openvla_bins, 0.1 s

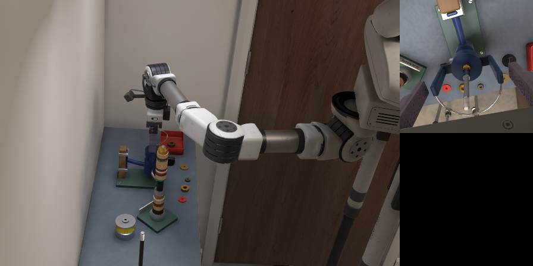R -145 14 1751, -10 82 56, -1 -56 83, 108. Camera 1189, 10 -82 -56

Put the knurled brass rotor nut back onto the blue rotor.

129 120 123 128 128 128 158
